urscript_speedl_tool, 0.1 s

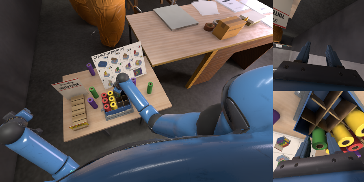R -143 769 442, -27 95 13, -44 0 -90, 47. L -581 566 197, -62 60 50, -63 0 -78, 47. Base. Camera 1755, 0 86 51, 100 0 0

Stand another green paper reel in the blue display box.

speedl(in_tool([-0.023, 0.001, -0.076, 0.00, 0.00, 0.00]), a=5) # right
rq_move(127) # right
speedl(in_tool([0.000, 0.000, 0.000, 0.00, 0.00, 0.00]), a=5) # left
rq_move(128) # left
set_base([0.000, 0.000, 0.00])
